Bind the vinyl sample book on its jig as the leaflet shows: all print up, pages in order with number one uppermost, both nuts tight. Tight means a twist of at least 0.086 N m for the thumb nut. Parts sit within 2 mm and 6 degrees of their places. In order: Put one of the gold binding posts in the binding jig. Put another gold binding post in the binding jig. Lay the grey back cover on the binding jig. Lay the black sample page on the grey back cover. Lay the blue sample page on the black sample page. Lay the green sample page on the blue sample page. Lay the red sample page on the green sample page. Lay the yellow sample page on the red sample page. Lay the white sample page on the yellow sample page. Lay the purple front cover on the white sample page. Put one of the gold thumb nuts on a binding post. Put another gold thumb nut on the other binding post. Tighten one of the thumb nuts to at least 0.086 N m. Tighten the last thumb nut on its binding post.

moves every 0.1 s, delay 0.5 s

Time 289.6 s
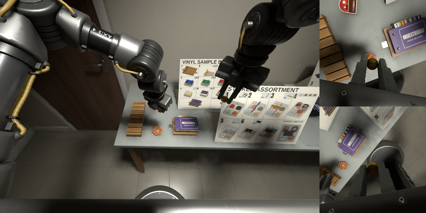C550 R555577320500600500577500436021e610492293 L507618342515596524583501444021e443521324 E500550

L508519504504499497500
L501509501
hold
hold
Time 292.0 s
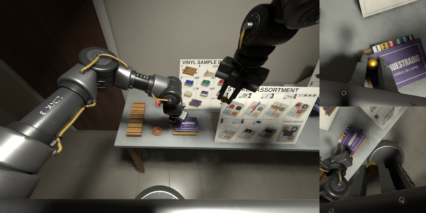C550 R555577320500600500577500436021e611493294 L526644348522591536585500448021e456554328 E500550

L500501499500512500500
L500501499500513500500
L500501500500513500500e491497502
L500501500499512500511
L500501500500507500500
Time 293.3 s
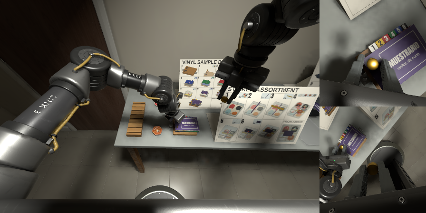C550 R555577320500600500577500436021e611493293 L526645348531591529568500426032e450553329 E500550

L499501499486486512500
L499500498489488510500
L499500499493491508468
L499500499496496504500
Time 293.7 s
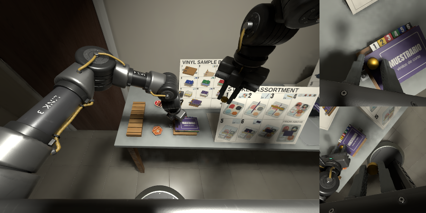C550 R555577320500600500577500436021e611493294 L526645348520596519576497435032e459553327 E500550

L499499500499499501500
hold
hold
hold
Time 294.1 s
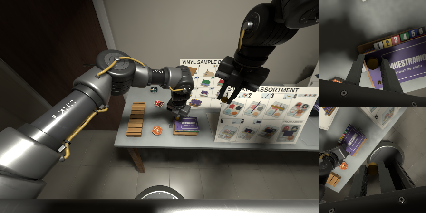C550 R555577320500600500577500436021e610493293 L525646347502600502587499451032e473554322 E500550

hold
hold
hold
L500500500500523500500e503491499
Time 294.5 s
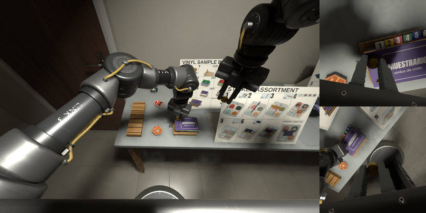C550 R555577320500600500577500436021e611493294 L525646347500600500588500453021e474554322 E500550

L500500500500546500500
L500500500501555500500
L500500500501555500500e502493499
L499500500501554500500e499500500
L499500500500554500500e500500500
L499500501500554500500e500501500
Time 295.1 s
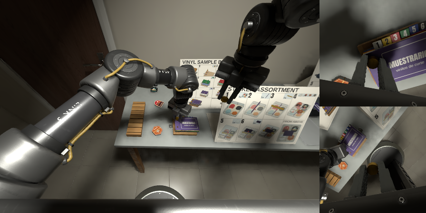C550 R555577320500600500577500436021e611492293 L525645347500600499568499426021e475551322 E500550

L500499501501554500500e500500500
L500499500501554500500e500500500
L500500500501555500500e500501500
L500500501500555500500e501500501
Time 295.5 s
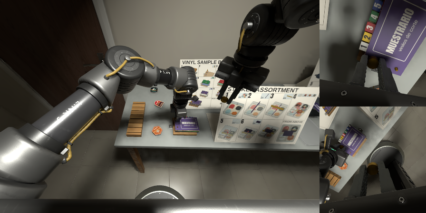C550 R555577320500600500577500436021e611493294 L525646347501600500501500400021e475550321 E500550

L500499501500555500500e501500500
L500500500501555500500e500500500
L500500500501555499500e498499500
L500500500500554499500e498500501
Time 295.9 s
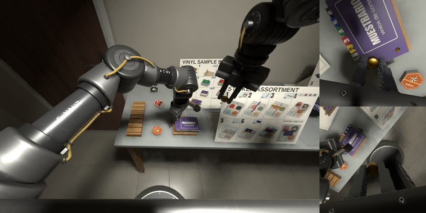C550 R555577320500600500577500436021e611492293 L525645347500600500420500440021e475549321 E500550

L500500500500555500500e500500501
L500500500500554500500e501499500
L500500500500555500500e501500499
L500500500500555500500e500500501
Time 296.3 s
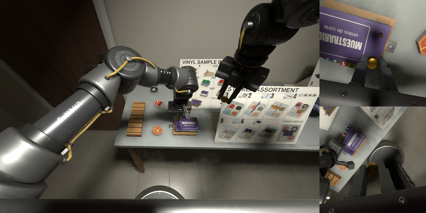C550 R555577320500600500577500436021e611493293 L525645347500600500402500518021e475549321 E500550

L500500500500556500500e500501501
L500500500500556500500e500502500
L500500500500555500500e500500501
L500500500500554500500e500499501
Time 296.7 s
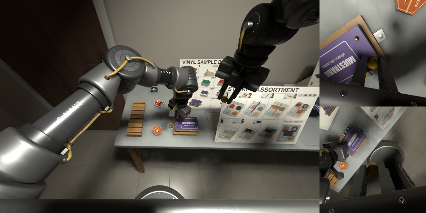C550 R555577320500600500577500436021e611493294 L525646347500600500446500584021e475550321 E500550

L500500500500555500500e500499501
L500500500500554500500
L500500500500551500510
L500500500500532500508
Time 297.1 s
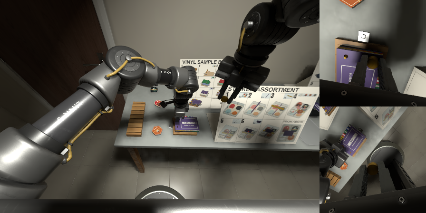C550 R555577320500600500577500436021e611492293 L525646347500600500527500596021e475550321 E500550

hold
hold
L499500500500496500500
L499499500500476500500
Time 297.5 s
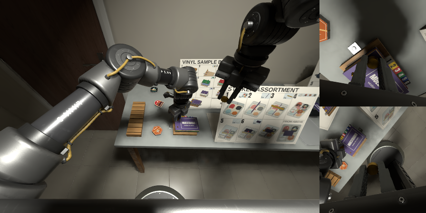C550 R555577320500600500577500436021e611493293 L525646347500600500588500547021e476547321 E500550

L500499500500453500500
L500500499500443500500
L500501500500442500500
L500500500500442500500
